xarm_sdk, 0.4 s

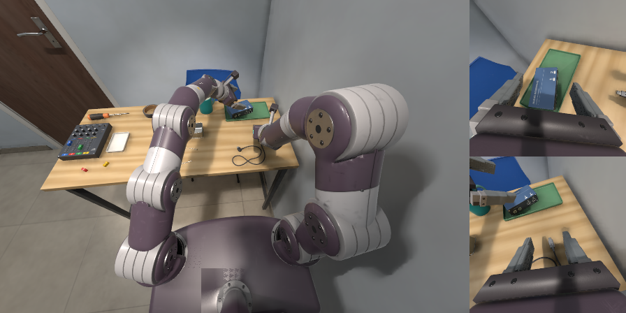R 491 -179 114, 76 -11 -64, -14 -99 1, 59. L 694 -98 129, 48 -61 -63, -88 -31 -36, 94. Camera 14 -8 628, 56 -6 -83, -10 -99 0
right.set_servo_cartesian([491.4, -179.2, 114.4, 178.9, -50.0, -7.1])
right.set_gripper_position(531)
left.set_servo_cartesian([693.8, -98.2, 129.3, -150.0, -43.2, -92.1])
left.set_gripper_position(850)

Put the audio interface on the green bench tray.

right.set_servo_cartesian([491.3, -179.2, 114.4, 178.9, -50.0, -7.1])
left.set_servo_cartesian([680.0, -97.2, 148.3, -150.6, -43.0, -91.9])
